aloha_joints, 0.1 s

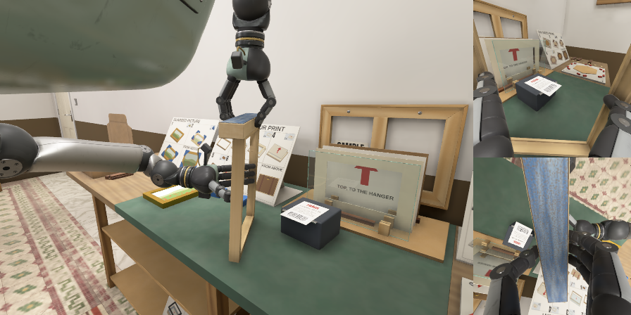R joints 111 26 -105 110 -74 15 84, 479 -72 321, 2 7 -100, -2 100 7, 38, tips 0 -26 144, 23 30 146, 0 30 146, -23 30 146. L joints 30 19 -41 65 -60 30 98, 523 -64 153, 1 -100 -7, -100 -1 0, 126, tips 0 89 131, 23 -94 137, 0 -94 137, -23 -94 137. Torso joints 867. Base. Camera -51 -179 368, 94 23 -24, 24 -97 -2
[0.531, 0.339, -0.710, 1.131, -1.040, 0.523, 1.703, 1.00, 0.000, 0.089, 0.131, 0.023, -0.094, 0.137, 0.000, -0.094, 0.137, -0.023, -0.094, 0.137, 1.946, 0.448, -1.829, 1.928, -1.295, 0.268, 1.467, 0.30, 0.000, -0.026, 0.144, 0.023, 0.030, 0.146, 0.000, 0.030, 0.146, -0.023, 0.030, 0.146, 0.867, 0.000, 0.000, 0.000]

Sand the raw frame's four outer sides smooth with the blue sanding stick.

[0.530, 0.336, -0.713, 1.126, -1.040, 0.519, 1.702, 1.00, 0.000, 0.124, 0.093, 0.023, -0.110, 0.117, 0.000, -0.110, 0.117, -0.023, -0.115, 0.111, 1.919, 0.372, -1.877, 1.674, -1.299, 0.304, 1.286, 0.19, 0.000, 0.005, 0.130, 0.023, 0.011, 0.141, 0.000, 0.011, 0.141, -0.023, 0.011, 0.141, 0.866, 0.000, 0.000, 0.000]
